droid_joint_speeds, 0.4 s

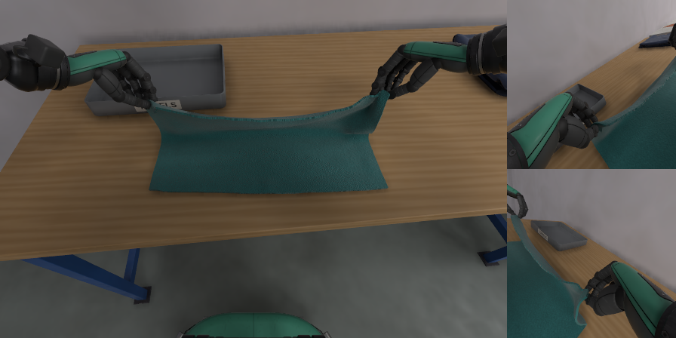R joints 53 70 -39 100 104 -52 -10, 548 -254 146, 1 39 -92, 85 48 21, 0, tips 15 42 123, 21 58 126, 4 51 124, -13 49 122, -28 51 109. L joints 30 57 -12 116 73 -61 16, 529 207 145, 8 -39 -92, -93 31 -22, 1, tips 15 -40 122, 21 -57 125, 4 -56 124, -12 -52 121, -27 -54 109. Torso joints 210. Base. Head 0 45. Camera 151 0 448, 58 0 -81, 0 -100 0

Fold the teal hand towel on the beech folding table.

[-0.32, 0.32, 0.04, 0.30, 0.16, 0.32, -0.18, 1.00, 0.000, 0.000, 0.000, 0.000, 0.000, 0.000, 0.000, 0.000, 0.000, 0.000, 0.000, 0.000, 0.000, 0.000, 0.000, -0.37, 0.12, 0.16, 0.20, -0.02, 0.20, -0.10, 1.00, 0.000, 0.000, 0.000, 0.000, 0.000, 0.000, 0.000, 0.000, 0.000, 0.000, 0.000, 0.000, 0.000, 0.000, 0.000, 0.000, 0.000, 0.000, 0.000, 0.00, 0.00]
